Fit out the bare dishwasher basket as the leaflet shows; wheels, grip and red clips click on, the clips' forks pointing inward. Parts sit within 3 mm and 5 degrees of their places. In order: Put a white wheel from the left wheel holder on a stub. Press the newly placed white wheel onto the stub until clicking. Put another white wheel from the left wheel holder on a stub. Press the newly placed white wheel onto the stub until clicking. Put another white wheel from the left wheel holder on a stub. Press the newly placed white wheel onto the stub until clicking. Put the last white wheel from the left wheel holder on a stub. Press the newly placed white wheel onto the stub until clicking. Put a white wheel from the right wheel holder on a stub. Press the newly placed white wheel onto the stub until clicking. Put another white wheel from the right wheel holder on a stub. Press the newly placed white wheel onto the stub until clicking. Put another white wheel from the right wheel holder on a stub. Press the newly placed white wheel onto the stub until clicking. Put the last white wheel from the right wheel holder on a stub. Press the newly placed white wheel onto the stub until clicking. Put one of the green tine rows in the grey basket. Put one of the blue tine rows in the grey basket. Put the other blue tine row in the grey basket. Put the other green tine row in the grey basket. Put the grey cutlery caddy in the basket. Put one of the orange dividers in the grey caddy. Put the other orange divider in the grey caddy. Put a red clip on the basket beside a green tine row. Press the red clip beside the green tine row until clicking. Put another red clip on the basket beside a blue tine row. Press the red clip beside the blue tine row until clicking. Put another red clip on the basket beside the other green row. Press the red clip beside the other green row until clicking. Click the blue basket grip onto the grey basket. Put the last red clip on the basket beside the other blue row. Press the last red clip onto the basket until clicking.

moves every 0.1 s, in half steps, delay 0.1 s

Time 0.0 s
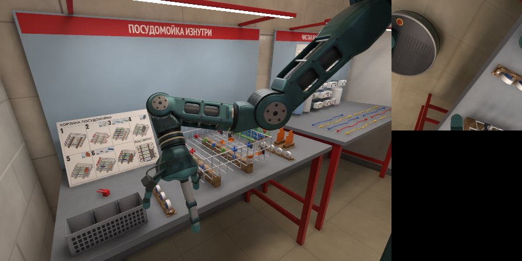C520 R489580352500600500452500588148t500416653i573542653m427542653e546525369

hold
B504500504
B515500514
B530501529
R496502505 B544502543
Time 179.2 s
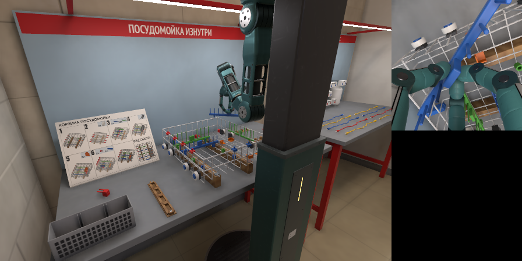C520 R544564512505600505465507407005t500484653i507504650m493504649e562547447

R430520410495468496500i493484492m504485494
R437526405496466499500t500528482i493484492m504485493
R445532401496464499500i493484492m504485493
R455536399496464499500i493484492m504485494
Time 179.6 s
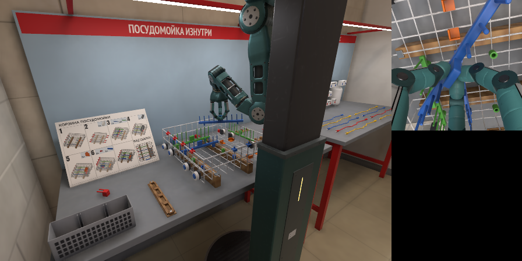C520 R531568493507600505489506401006t500484653i507504650m493504649e573546441

R466540397497464500500t500529482i493484492m504485494
R477544396498462503500t500524487i480489485m518489486
R489546397496462505500
R497548399495460504500
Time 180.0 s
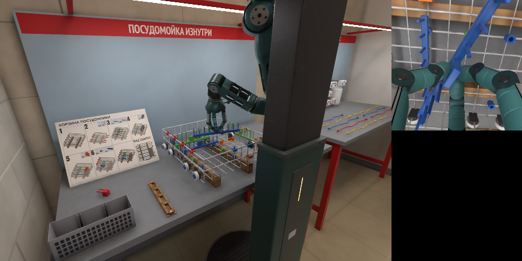C520 R526577471505600506516505401005t500483653i507504649m493504649e588542448

R502548403496460505500
R505548405495462506500
R506546414495464506500
R508540425496468505500
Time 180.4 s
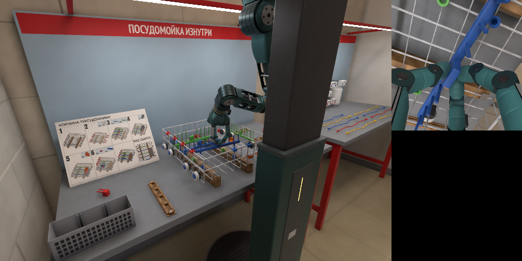C520 R527586452500600504542504410005t500483653i507504649m493504649e590540468

R506528447498478503500
R502514474496490502500
hold
hold
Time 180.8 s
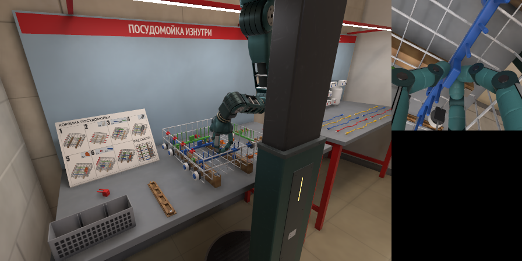C520 R527590445498600503551503414005t500483653i507504649m493504649e586539473

hold
hold
Rt500525486m517490487
R500500497
R500500497
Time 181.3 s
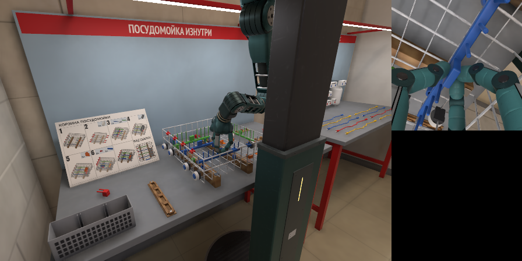C520 R527590445498600502551503414005t500483653i507504649m493504649e586539473

hold
hold
R498504499
R498508499503502500500
R497508500i482488486m517489487
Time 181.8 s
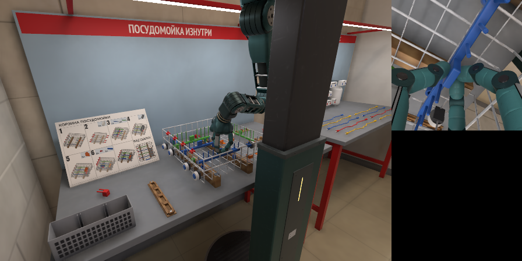C520 R527590445498600502551503414005t500483653i507504649m493504649e585540473

R497508500
R500510500
R501510498i482488486m516489488
R502510501
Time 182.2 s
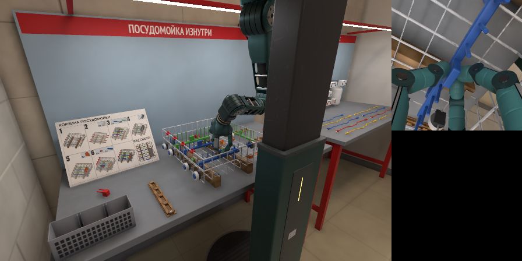C520 R527592444498600504550504414005t500483653i507504649m493504649e585540473

R500510500i481489485m518490486
R500510500
R500510500
hold
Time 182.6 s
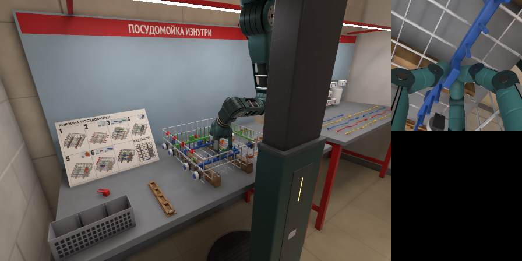C520 R527595444498600504550504414005t500483653i507504649m493504649e585540473

hold
Rt500519491i485492490m513492491
Rt500507497i495497497m505497497
Rt500499500i501500500m499500500
Rt500499500i501501500m499501500
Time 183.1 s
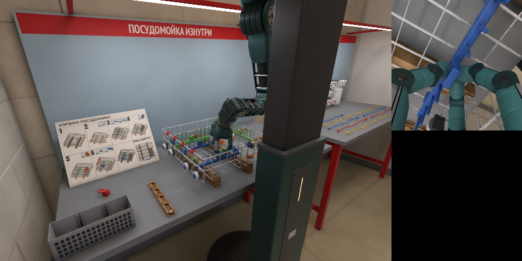C520 R527595445498600504550504414006t500482653i507504649m493504649e585540473

Rt500499500i502501500m498501500
Rt500498499i502501500m498501500
Rt500495499i507504501m494504501
Rt500492499i513508502m487507503
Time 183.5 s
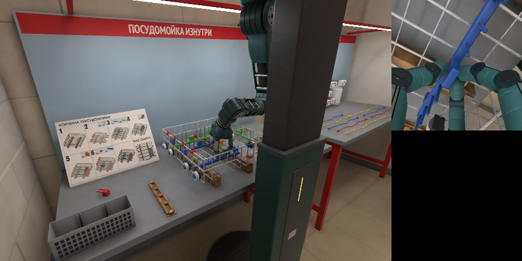C520 R527595445498600504550504414011t500479653i509505650m491505649e585540473

Rt500495499
Rt500498500i508505502
R500496500t500501500m496502501
R500474500m498501501
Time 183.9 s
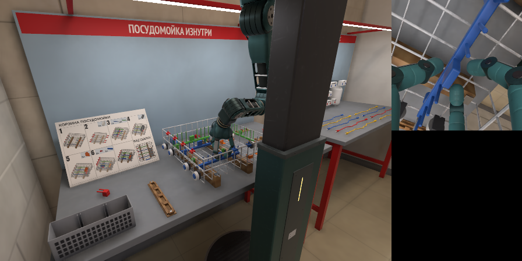C520 R527595445498600504550504414033t500474652i521512652m480512652e585540473

R500450503500502500500
R498440522500512497500t500505498i495497498m505497498
R497444543498526496500t500501500i500500501m501500500
R498452562498536493500
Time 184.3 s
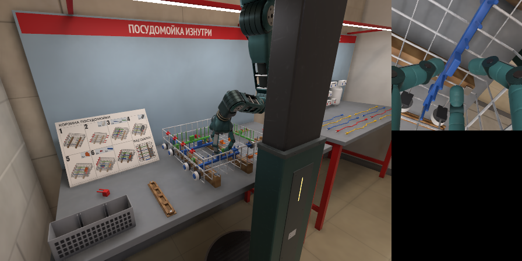C520 R527585448499600503545503411029t500477652i520511651m480511651e587540469

R502462572501538493500i502501501
R506470581502538491500
R508474585503538492500
R512476588502540494500
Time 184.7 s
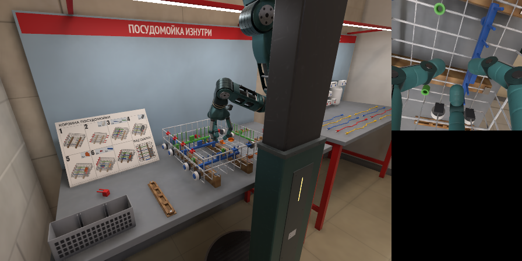C520 R528577463505600501519500402032t500476653i521512653m480512652e589542452

R516478594504540495500
R525480595504540495500
R534482600505540496500
R544484603504540498500
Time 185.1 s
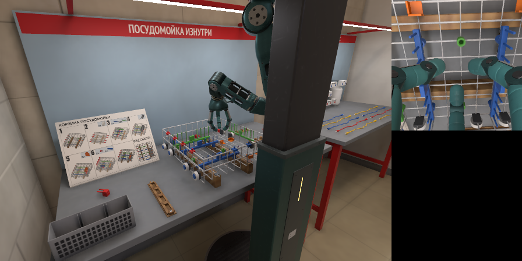C520 R533573482509600500490501400032t500476653i521512652m479512652e578544440

R551488603504540501500
R557492603504538501500
R561496601504536501500
R562502599503536502500
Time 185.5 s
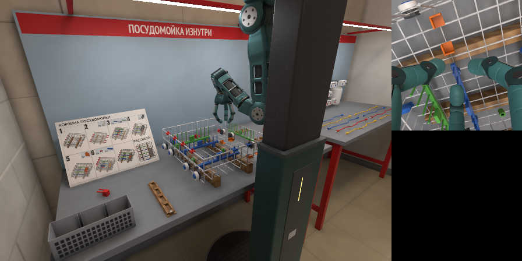C520 R544570503508600499463502407032t500476653i521512652m479512652e565547442

R562508599505536504500
R563516598505536504500
R562528596503536502500
R557542593503536502500
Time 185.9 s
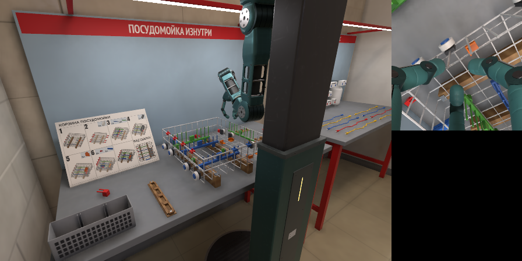C520 R557572524505600499440502420032t500476653i521512652m479512652e559547456

R552554589503536502500
R550566585502534504500
R546570581502532504500
R539564571503528502500
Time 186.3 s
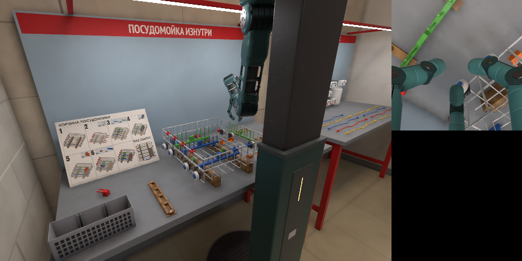C520 R569584541502600498422500438032t500476653i521512652m479512652e559544470

R530552556504524501500
R515532532504514501500
hold
R497502500
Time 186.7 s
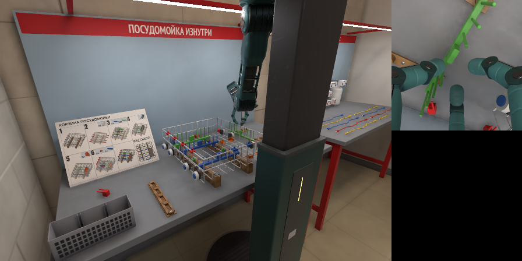C520 R574593551500600500414500449032t500476653i521512652m479512652e560542477

R498502499500500500500
R498502499
R500504500
R499526502
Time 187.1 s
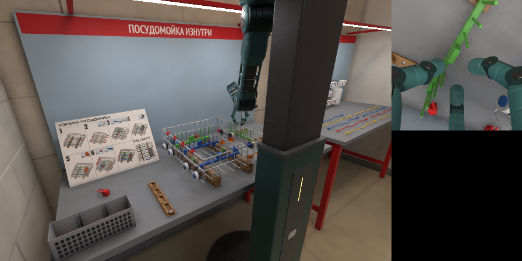C520 R574593551500600500414500450032t500476653i521512652m479512652e560542477

R499552502
R498560499
R498552499
R500540500
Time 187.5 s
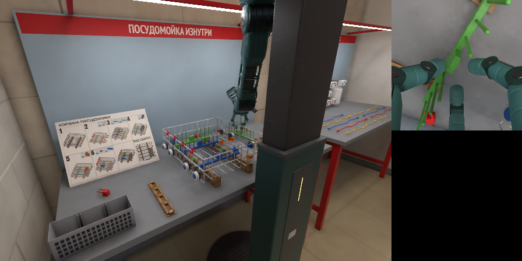C520 R574603551500600500414500450032t500476653i521512652m479512652e560542477

R500528500
R500516500
hold
hold
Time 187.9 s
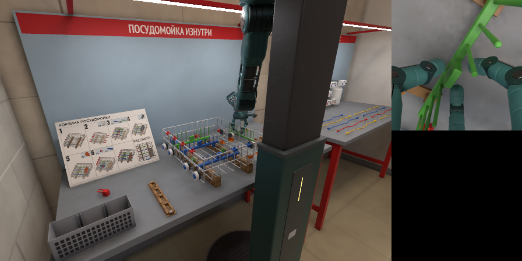C520 R574609551500600500414500449032t500476653i521512652m479512652e560542477

Rt500503500i498499500m502499500
Rt500509500i493496500m507496500
Rt500508500i494497500m505497500
Rt500506498i492495497m508496497
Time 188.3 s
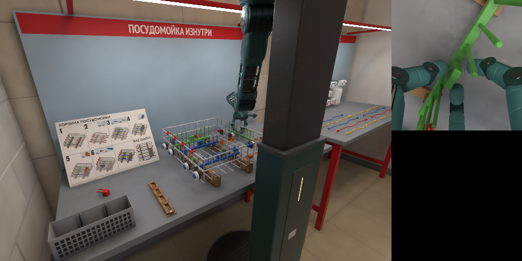C520 R574608551500600500414500449021t500482653i517510653m484509652e560542477

Rt500513494i483490491m517490491
Rt500520489i475486483m525486484
R500498500t500521489
R500494500t500521489
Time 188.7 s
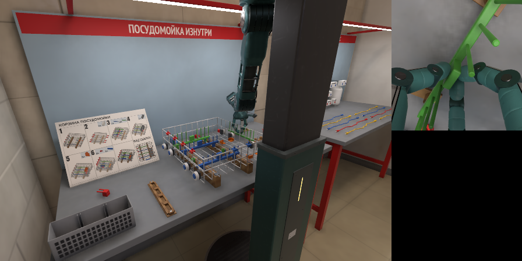C520 R574608551500600500414500449005t500483652i507504648m493504648e560542477

R500488500i483490488
R500482500
R500478500
R500474500
